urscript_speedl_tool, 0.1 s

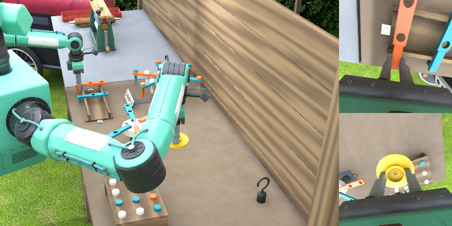R 22 779 1246, 1 100 1, 10 1 -99, 42. L -420 976 2021, 0 100 0, 27 0 -96, 17. Base. Camera 1038, 0 49 87, 100 -1 0

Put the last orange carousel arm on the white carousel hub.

speedl(in_tool([0.000, 0.000, 0.000, 0.00, 0.00, 0.00]), a=5) # right
rq_move(180) # right
speedl(in_tool([0.007, 0.030, -0.228, 0.00, -0.01, 0.26]), a=5) # left
rq_move(255) # left
set_base([0.000, 0.000, 0.00])
